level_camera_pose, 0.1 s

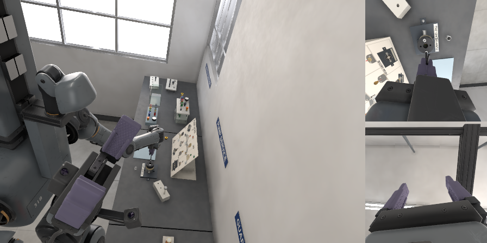R -47 208 185, 38 -92 -6, 20 2 98, 94. L -9 1216 1136, 0 100 0, -95 0 31, 4. Base. Camera 1398, 11 62 78, 99 -17 0
R488552296538408494520502598094 L498804534500600500405500531004 B500500500

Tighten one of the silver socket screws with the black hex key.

L498804534500600500405500532000
